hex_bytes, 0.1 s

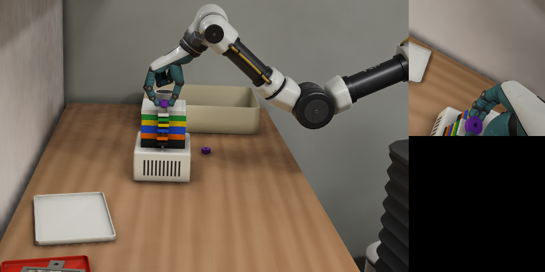R -78 416 1597, 0 100 -1, -99 0 15, 19, tips 15 30 123, 23 63 124, 7 64 124, -10 40 57, -22 41 52. Base. Camera 623, 1 30 95, 100 -5 0

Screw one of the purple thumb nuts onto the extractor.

803803802805805A82F59800800800800800800800800800800800800800800800800800800
